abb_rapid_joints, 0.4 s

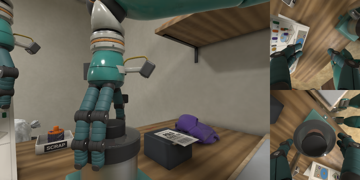R joints 113 15 -74 81 98 -91 -98, 394 137 1001, 2 -1 -100, -99 -13 -1, 123, tips 0 -71 145, 12 69 146, -12 69 146. L joints 95 106 -64 126 -67 93 -50, 334 352 1067, 1 1 -100, -9 -100 -1, 69, tips 0 44 146, 12 -43 147, -12 -43 147. Torso joints 463. Base. Head 17 0. Camera 193 27 1084, 95 30 0, 30 -95 0
T_ROB_R: MoveAbsJ [113.5,15.2,-73.9,80.5,97.9,-91.0,-98.1], vmax, fine, tool0;
T_ROB_R: g_MoveTo 122.6;
T_ROB_R: Set_thumb [0.0,-70.6,145.2];
T_ROB_R: Set_index [11.5,68.8,146.2];
T_ROB_R: Set_middle [-11.5,69.4,146.2];
T_ROB_L: MoveAbsJ [94.7,106.0,-64.0,126.4,-67.4,93.0,-50.3], vmax, fine, tool0;
T_ROB_L: g_MoveTo 69.2;
T_ROB_L: Set_thumb [0.0,43.5,145.5];
T_ROB_L: Set_index [11.5,-42.7,146.5];
T_ROB_L: Set_middle [-11.5,-42.8,146.9];
Set_torso [463.4];
Set_base [0.0,0.0,0.0];
Set_head [17.3,0.1];

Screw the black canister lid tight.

T_ROB_R: MoveAbsJ [112.2,14.8,-72.4,80.5,96.2,-92.3,-142.3], vmax, fine, tool0;
T_ROB_R: g_MoveTo 97.5;
T_ROB_R: Set_thumb [0.0,-57.6,145.2];
T_ROB_R: Set_index [11.5,55.1,146.3];
T_ROB_R: Set_middle [-11.5,55.7,146.2];
T_ROB_L: MoveAbsJ [94.6,106.0,-64.0,126.4,-67.5,92.9,-50.3], vmax, fine, tool0;
T_ROB_L: g_MoveTo 69.8;
T_ROB_L: Set_thumb [0.0,43.8,145.5];
T_ROB_L: Set_index [11.5,-43.1,146.6];
T_ROB_L: Set_middle [-11.5,-43.3,146.8];
Set_base [-0.1,-0.1,0.0];
Set_head [17.3,-0.1];
